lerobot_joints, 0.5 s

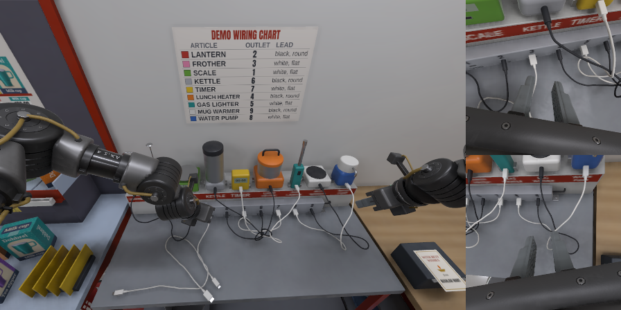R joints 118 73 -120 126 -59 -13 -54, 497 -408 247, 50 12 -86, 24 -97 0, 23. L joints 100 15 -122 111 -45 -32 -26, 564 69 148, 51 -22 -83, -41 -91 -1, 27. Torso joints 842. Base. Head -3 36. Camera 137 -5 694, 81 -4 -59, -5 -100 0
{"right_j1.pos": 118.4, "right_j2.pos": 72.8, "right_j3.pos": -119.5, "right_j4.pos": 126.0, "right_j5.pos": -58.6, "right_j6.pos": -13.5, "right_j7.pos": -54.3, "right_grip.pos": 21, "left_j1.pos": 100.2, "left_j2.pos": 15.1, "left_j3.pos": -122.4, "left_j4.pos": 110.5, "left_j5.pos": -45.1, "left_j6.pos": -31.6, "left_j7.pos": -26.3, "left_grip.pos": 24, "t1.pos": 842.1, "forward.pos": 0.0, "left.pos": 0.0, "turn_left.pos": 0.0, "pan.pos": -3.0, "tilt.pos": 36.0}

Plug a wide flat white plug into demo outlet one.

{"right_j1.pos": 118.3, "right_j2.pos": 72.7, "right_j3.pos": -119.6, "right_j4.pos": 125.9, "right_j5.pos": -58.5, "right_j6.pos": -13.6, "right_j7.pos": -54.3, "right_grip.pos": 21, "left_j1.pos": 98.1, "left_j2.pos": 28.7, "left_j3.pos": -125.1, "left_j4.pos": 115.6, "left_j5.pos": -25.4, "left_j6.pos": -16.5, "left_j7.pos": -77.0, "left_grip.pos": 24, "t1.pos": 842.6, "forward.pos": 0.2, "left.pos": 0.0, "turn_left.pos": 0.0, "pan.pos": -3.0, "tilt.pos": 36.0}
